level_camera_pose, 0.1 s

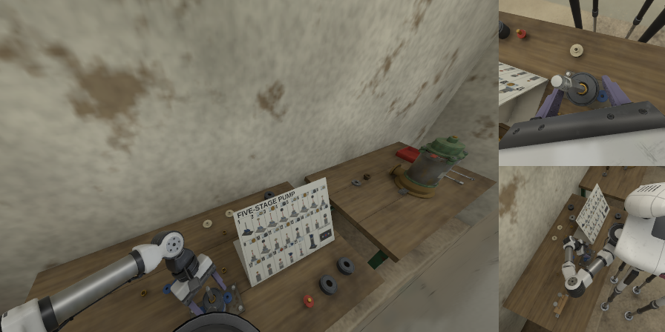R -108 610 145, 48 82 -33, -56 0 -83, 73. Base. Camera 734, 0 61 79, 100 0 0
R473653286548582467444500417073 B500500500

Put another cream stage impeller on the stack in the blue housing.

R472652287
